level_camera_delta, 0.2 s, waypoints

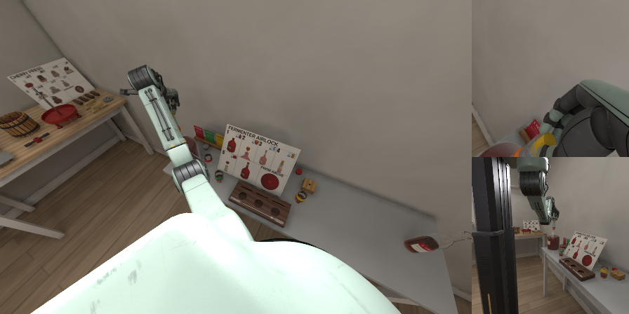R -316 470 631, -5 100 3, 4 -3 100, 15, tips 19 40 149, 31 73 150, 8 73 150, -13 52 68. Camera 861, 0 79 61, 100 0 0

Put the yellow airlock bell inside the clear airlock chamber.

R500500500500500500501t500500500i500501500m500501500r500499500
